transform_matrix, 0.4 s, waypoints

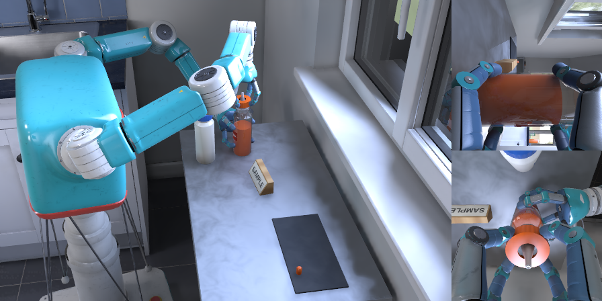R 523 -7 196, 0 1 -100, 77 64 1, 45, tips 0 -28 123, 30 0 122, 0 30 123, -29 0 122. L 523 -5 73, 13 -99 0, 71 9 69, 80, tips 0 49 123, 48 0 124, 0 -45 124, -46 0 124. Base. Camera 35 -1300 968, 26 78 -57, 94 -33 -2
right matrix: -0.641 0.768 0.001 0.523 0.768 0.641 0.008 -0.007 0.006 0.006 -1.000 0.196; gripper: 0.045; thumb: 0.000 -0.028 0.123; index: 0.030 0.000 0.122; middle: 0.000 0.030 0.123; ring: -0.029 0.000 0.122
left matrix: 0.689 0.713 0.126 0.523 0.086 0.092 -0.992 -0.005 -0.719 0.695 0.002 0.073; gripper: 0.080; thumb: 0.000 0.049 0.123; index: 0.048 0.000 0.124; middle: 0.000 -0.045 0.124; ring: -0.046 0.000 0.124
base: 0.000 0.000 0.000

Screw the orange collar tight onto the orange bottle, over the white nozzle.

right matrix: -0.641 0.768 0.000 0.523 0.767 0.641 0.009 -0.007 0.007 0.006 -1.000 0.177; gripper: 0.030; thumb: 0.000 -0.009 0.114; index: 0.005 0.000 0.112; middle: 0.000 0.004 0.111; ring: -0.004 0.000 0.111
left matrix: 0.689 0.714 0.126 0.523 0.086 0.092 -0.992 -0.005 -0.719 0.695 0.002 0.073; gripper: 0.065; thumb: 0.001 0.037 0.122; index: 0.018 -0.009 0.118; middle: 0.006 -0.017 0.118; ring: -0.026 -0.009 0.120
